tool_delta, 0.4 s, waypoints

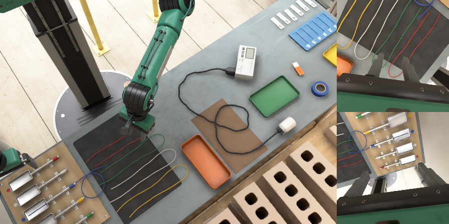R -503 998 257, 0 100 0, -89 0 -46, 110. L -159 1120 425, -13 97 -21, -86 0 52, 42. Base. Camera 1252, -4 91 41, 100 4 0

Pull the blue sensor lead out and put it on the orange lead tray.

R500500500500500500500 L596567550492508527489 B500500500
